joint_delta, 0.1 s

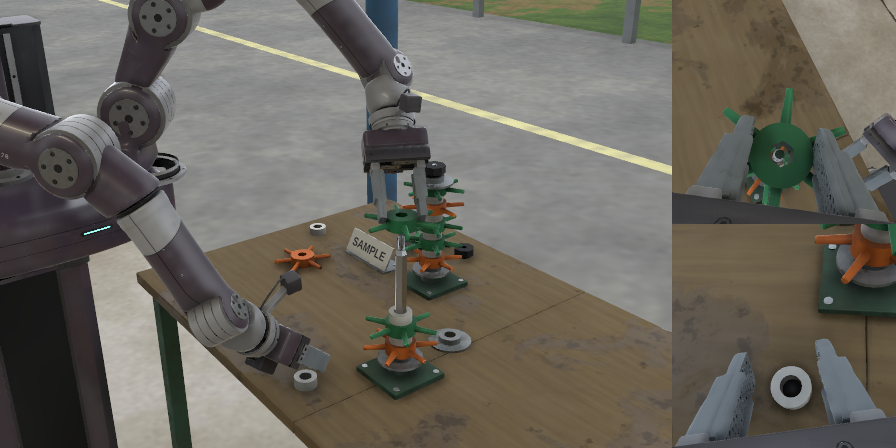R joints -44 67 27 56 87 42 43, 351 302 53, -21 72 -66, 96 27 -1, 50. L joints 54 22 22 98 59 51 52, 421 433 280, 58 -33 -74, -50 -86 -1, 47. Torso joints 777. Base. Camera 1242 -243 731, -76 52 -40, 57 82 -2

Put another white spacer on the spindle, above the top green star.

R501504499497499500500500 L499501500499500500500490 B500500500
